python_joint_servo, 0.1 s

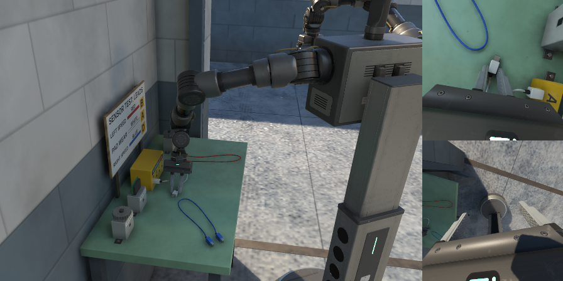R joints 121 11 -110 87 -78 31 164, 549 -111 436, 0 0 -100, 0 -100 0, 110. L joints 65 64 -118 75 -62 -6 77, 278 640 16, -36 22 -91, 49 87 1, 21. Torso joints 917. Camera -951 980 869, 83 -33 -44, -36 -93 3
right.servo_j([2.113, 0.194, -1.924, 1.527, -1.359, 0.541, 2.867])
right.gripper.move(0.110)
left.servo_j([1.130, 1.119, -2.061, 1.311, -1.084, -0.105, 1.337])
left.gripper.move(0.021)
torso.move(0.917)

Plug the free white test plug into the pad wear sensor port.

right.servo_j([2.113, 0.194, -1.924, 1.528, -1.358, 0.541, 2.867])
left.servo_j([1.129, 1.117, -2.060, 1.301, -1.086, -0.090, 1.325])
